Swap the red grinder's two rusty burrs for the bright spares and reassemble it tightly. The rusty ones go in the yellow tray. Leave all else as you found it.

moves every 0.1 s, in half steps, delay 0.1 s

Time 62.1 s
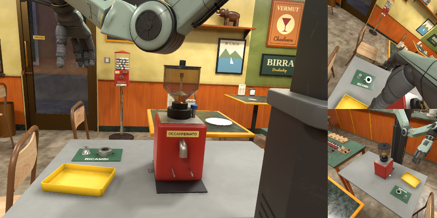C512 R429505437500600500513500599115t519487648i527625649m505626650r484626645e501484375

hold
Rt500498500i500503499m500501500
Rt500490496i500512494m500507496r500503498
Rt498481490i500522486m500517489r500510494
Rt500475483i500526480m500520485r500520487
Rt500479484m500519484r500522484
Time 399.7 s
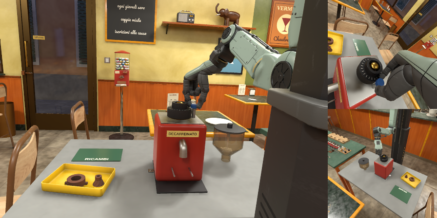C512 R535537451500600500427500568010t520535649i521577651m508553589r487548580e569505352

R499500498500500500500t500508498i501490497m500500496r500500497
R500500500t501511497i502486496r500500496
R502500499500502500500m500500496
R502500499500522500500t501511497i502487496m500500496r500500496
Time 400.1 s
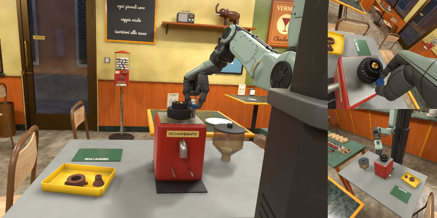C512 R535537451500600500427500569008t520537648i521575650m508553586r487548576e569505352

R500500500500548500500m500500496
R499500498500562500500m500500496r500500497
R501500497500564500500m500500496r500500497
R502500499500562500500
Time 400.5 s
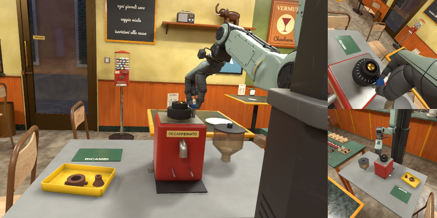C512 R535537451500600500462500592008t519537648i521576650m508553581r487548572e570505345

R500500500500560500500m500500497r500501497
R500500500500560500500m500500497
R500500500499562498500
R500500500499562498500m500501498r499501498
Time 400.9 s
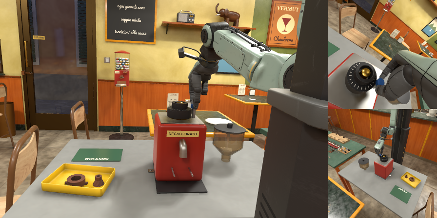C512 R535537451499600500507500600008t519537648i521575650m508553577r487549570e570505345

R500500500500566500500
R500500500500570500500
R502500499499562498500t501507498i501492498r500501500
R500500500499534498500t500502500i500498500r500500501
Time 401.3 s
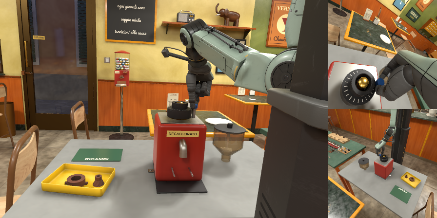C512 R535537451499600500549500587009t519537648i521575650m508554576r486550568e567505350

Rt500499500i500501500
hold
R502500499500490500500i500501500
R500500500500462500500t500499500i500501500
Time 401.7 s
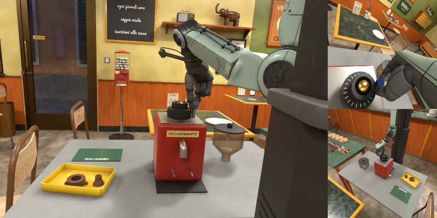C512 R535537451500600500555500584011t520535648i521577650m508554576r486550569e565505353

R500500500500438500500t500497500i499504500
R502500499500432500500t500496500
R502500499501434502500t500497500m500499502r501499502
R500498500501436502500m500499507r501499506
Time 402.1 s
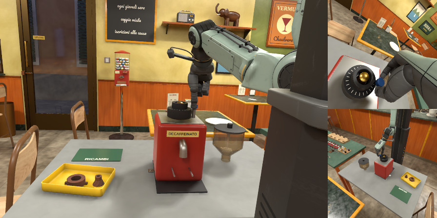C512 R535537451500600499510501599017t519531648i520581650m508554576r486550569e570505346

R500498500501438502500i500501500r500499507
R500500500501440502500r500499507
R500500500501442502500m500500503r500500505
R500500500501440502500t500503501i500495500m499500507r500500504
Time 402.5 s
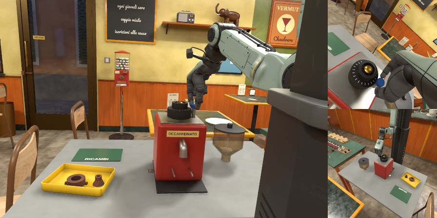C512 R535537451500600500464500593017t519531648i520582650m508553583r487548578e570505345

R502500499500438500500t500506501i500494500
R501500502500436500500t500506500i501494500
R501500502500452500500t500505500m500500502
Rt500502499i500497499
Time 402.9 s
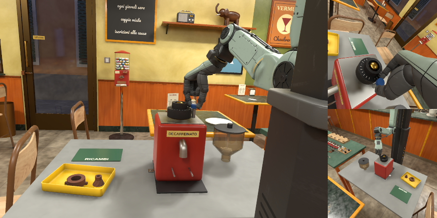C512 R535537451500600500428500570010t520536649i521577651m508553589r487548580e569505352

Rt500506498i501493498m500500499r500500498
R499500498500500500500t501511497i502488497m500500496r500500496
R500500500500516500500t501513496i502486496
R500500500500544500500t501512497m500500496r500500496
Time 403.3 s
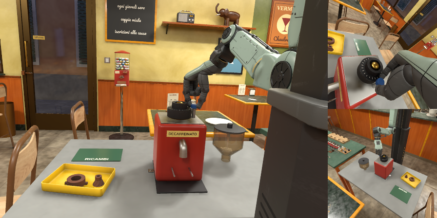C512 R535537451500600500430500572008t520537648i521576650m508553586r487549576e569505351

R499500498500560500500m500500496r500500497
R499500498500562500500m500500496r500500497
R502500499500562500500m500500496r500500497
R502500499500562500500
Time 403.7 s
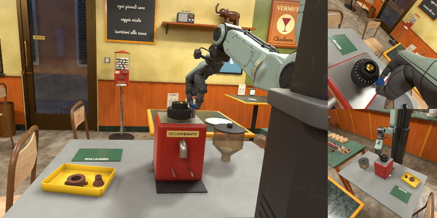C512 R535537451499600500470500595008t519537648i521575650m508553582r487549573e570505345

R500500500502562499500m500500496r500501497
R500500500501562497500
R500498500499562498500t502513497m500500497r500501497
R500500500500564500500m500501497r500501498
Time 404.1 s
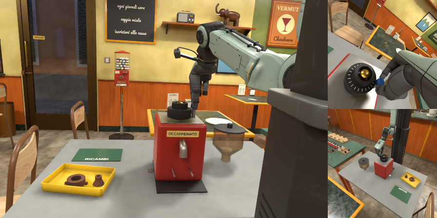C512 R535537451500600500517500599008t519537648i521575650m508553578r487550570e569505346

R500500500500568500500
R500498500500566500500t501510498i501491498r500501499
R500498500500542500500t500503499i500497499m500500501r500500501
Rt500499500i500501500m500499502r500499501
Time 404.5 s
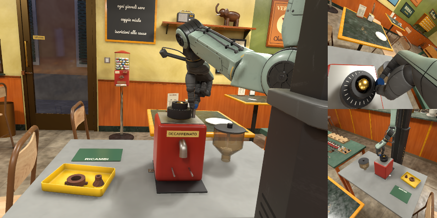C512 R535537451500600501557500582009t519537649i521576650m508554576r487551568e565505353

hold
R502500499498492501500t501499500
R500500500498468501500i500501500
R500500500500442500500t500497500i499503500
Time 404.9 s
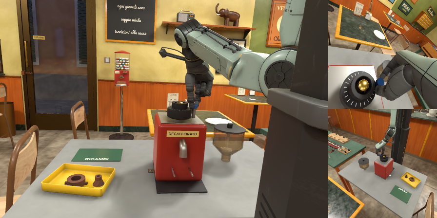C512 R535537451500600500553500585011t519535649i521577650m508553578r487550569e565505353

R502500499502432499500t500495500i499505500m500500502r500499503
R502500499502434499500m500499506r500499506
R500500500501436502500i500502500m500500504r500499507
R500500500501438502500m500498505r500500507
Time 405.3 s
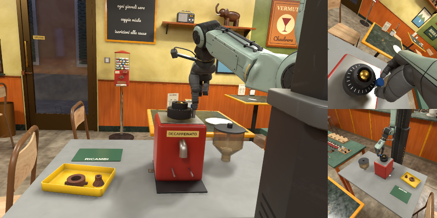C512 R535537451500600500501500600018t519530649i520582650m508552582r487548575e570505345

R500500500501438502500m500499505
R500500500500440500500r500500503
R500498500500440500500t500504500i500496500m500502505
R502500499501438502500t500506500i500494500
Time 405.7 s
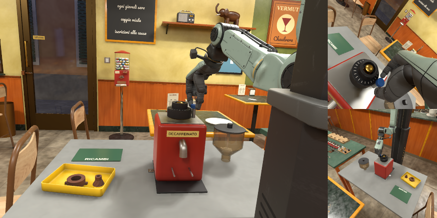C512 R535537451500600500456500590017t520531649i520582650m508551587r487548579e570505346

R503500501501436502500i501494500
R501500502500448500500t500505500i501494500
R500500500500474500500t500505500i500498500
Rt500500499i500497500
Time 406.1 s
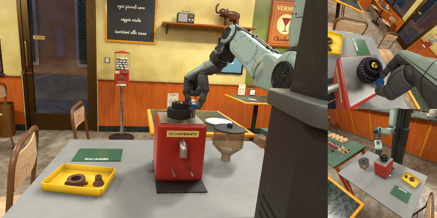C512 R535537451500600501427499568010t520536649i521577651m508553589r487548579e569505352

R499500498t500505498i501493498m500500499r500500499
Rt500509497i502488496m500500496r500500497
R500500500498512501500t501513497i503485495r500500496
R500500500498538501500i502486496m500500496
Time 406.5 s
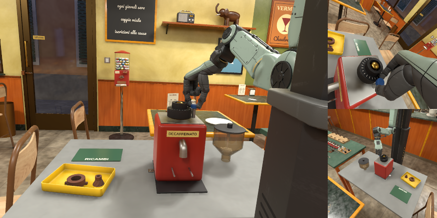C512 R535537451499600500429500571008t519537648i521575650m508553586r487548577e569505351

R501500497499558498500m500500496r500500497
R501500497502564499500m500500496r500500497
R500500500502562499500m500500496r500500497
R500500500500560500500m500500496r500501497
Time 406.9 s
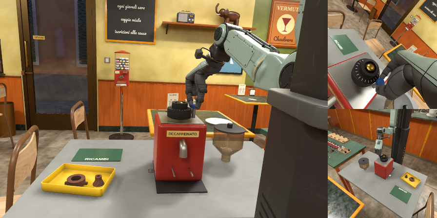C512 R535537451500600500468500595008t519538648i521576650m508553582r487548573e570505345

R500500500500560500500r500501497
R500500500499562498500m500500497r500501497
R500500500501564497500m500500497r500501497
R500500500502564499500
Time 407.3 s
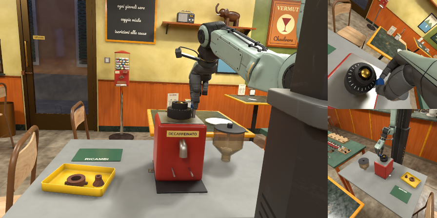C512 R535537451500600500514500599008t519537648i521576650m508553578r487550569e570505346

R500500500500568500500
R500500500498570501500t502510497i502489497m500501499r500501499
R500500500500546500500t501504499i501495499
R500500500499516498500t500499500i500501500m500500501r500500501
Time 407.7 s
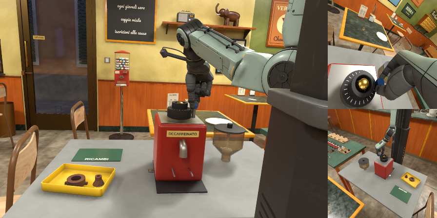C512 R535537451499600500555500584008t519537648i521576650m508554576r487551568e566505352

Rm500499501r500499501
R500500500500496500500
R500500500500474500500t500499500i499501500
R500500500500446500500t500498500i499502500
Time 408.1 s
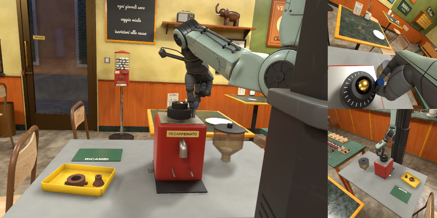C512 R535537451500600500550500586011t519536649i521578651m508553577r487550569e566505352

R502500499500432500500t500494500i499506500m500500502r500499502
R502500499501434502500i500504499m500497505r500499506
R500498500501436502500t501497500m500499508r500499507
R501500502501438502500m499500507r500499507
